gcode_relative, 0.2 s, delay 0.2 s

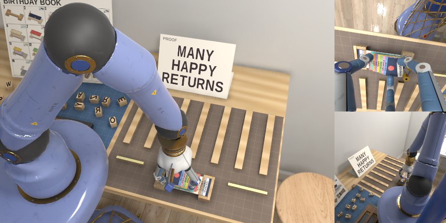R 282 -227 56, 0 0 -100, 4 100 0, 59, tips 0 -51 146, 24 13 147, -29 17 146. Base. Camera -47 -514 896, 46 42 -78, 60 -80 -7

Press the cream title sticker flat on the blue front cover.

G91 G1 X0.1 Y0.5 Z-0.1
